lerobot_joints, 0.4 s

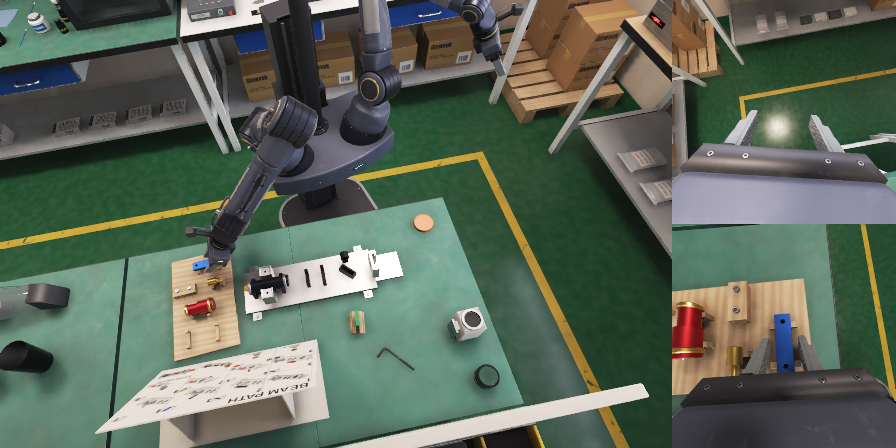R joints -25 53 -79 121 13 14 59, 299 -508 34, -12 -57 -82, -98 21 -1, 40. L joints 24 -28 -17 117 -45 50 31, 204 539 255, 21 50 -84, 86 -50 -8, 74. Torso joints 498. Base. Camera 909 -311 1049, -47 17 -87, 44 90 -6
{"right_j1.pos": -24.9, "right_j2.pos": 52.8, "right_j3.pos": -79.5, "right_j4.pos": 121.2, "right_j5.pos": 13.4, "right_j6.pos": 13.8, "right_j7.pos": 58.8, "right_grip.pos": 37, "left_j1.pos": 23.9, "left_j2.pos": -28.2, "left_j3.pos": -17.3, "left_j4.pos": 117.4, "left_j5.pos": -44.6, "left_j6.pos": 49.8, "left_j7.pos": 31.1, "left_grip.pos": 67, "t1.pos": 498.5, "forward.pos": 0.0, "left.pos": 0.0, "turn_left.pos": 0.0}

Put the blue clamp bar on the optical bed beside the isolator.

{"right_j1.pos": -24.5, "right_j2.pos": 52.9, "right_j3.pos": -79.1, "right_j4.pos": 121.1, "right_j5.pos": 13.5, "right_j6.pos": 13.6, "right_j7.pos": 58.8, "right_grip.pos": 0, "left_j1.pos": 23.9, "left_j2.pos": -28.2, "left_j3.pos": -17.3, "left_j4.pos": 117.4, "left_j5.pos": -44.6, "left_j6.pos": 49.8, "left_j7.pos": 31.1, "left_grip.pos": 67, "t1.pos": 498.5, "forward.pos": 0.0, "left.pos": 0.0, "turn_left.pos": 0.0}
